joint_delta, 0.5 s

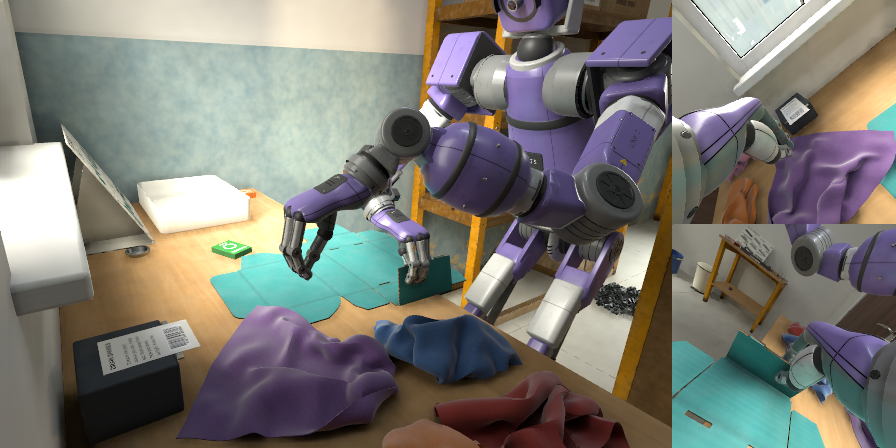R joints 56 30 -44 105 81 -64 -50, 406 25 791, -3 31 -95, -2 95 31, 0, tips 15 40 124, 21 52 125, 4 52 125, -13 52 120. L joints 84 19 -43 81 25 -70 30, 691 83 904, 17 -3 -98, -97 16 -18, 0, tips 15 -43 124, 21 -51 126, 4 -49 125, -12 -51 121. Torso joints 385. Base. Camera 958 561 1155, -53 -78 -33, -83 55 2

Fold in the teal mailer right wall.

R501500501502500499502500t502524489i498477487m501496498r501498499 L475495473475499520511506t500508500i500492500m500490500r500491500 T499 B500500500
